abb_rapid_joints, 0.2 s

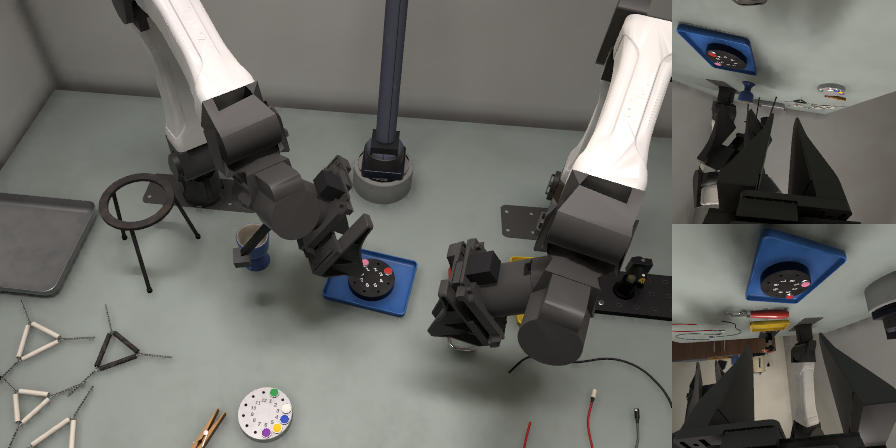R joints 40 -7 123 41 44 -63, 231 -33 105, -25 73 -64, -93 -36 -5, 75. L joints 18 6 108 54 37 -75, 337 92 116, -13 -80 -59, 99 -17 1, 23. Camera 734 20 769, -63 -9 -77, -13 99 -1
T_ROB_R: MoveAbsJ [39.7,-7.2,122.7,41.3,43.9,-62.9], vmax, fine, tool0;
T_ROB_R: g_MoveTo 75.0;
T_ROB_L: MoveAbsJ [18.4,5.6,108.1,54.0,37.0,-75.4], vmax, fine, tool0;
T_ROB_L: g_MoveTo 23.5;

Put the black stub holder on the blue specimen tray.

T_ROB_R: MoveAbsJ [39.4,-7.4,121.8,44.5,43.6,-63.9], vmax, fine, tool0;
